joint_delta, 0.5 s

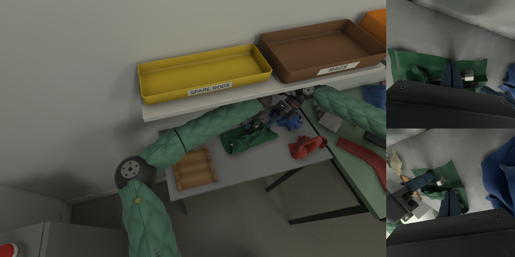R joints 78 52 -77 95 119 -77 28, 790 -207 39, -19 61 -77, 13 -76 -64, 2. L joints 89 16 -90 88 86 -89 78, 813 -112 20, 6 -1 -100, 10 -100 1, 2. Torso joints 452. Base. Camera 417 211 748, 52 -9 -85, -21 -98 -3

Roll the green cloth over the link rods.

R500500500500500500500498 L511513501547445528556501 B500500500
